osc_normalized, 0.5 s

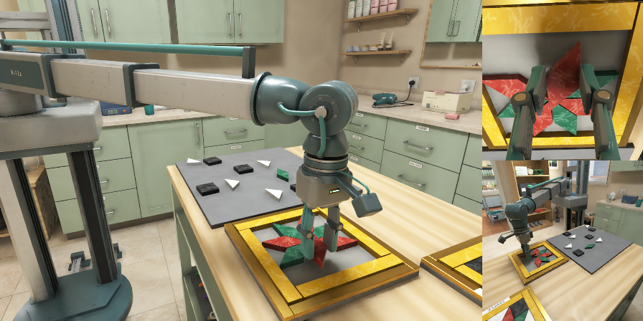R 763 579 52, 0 0 -100, 0 -100 0, 33. Base. Camera 1094 316 346, -88 34 -33, 37 93 -3

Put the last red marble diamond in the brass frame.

[0.003, 0.003, -0.076, 0.000, 0.000, -0.015, 0.50, 0.000, 0.000, 0.000]
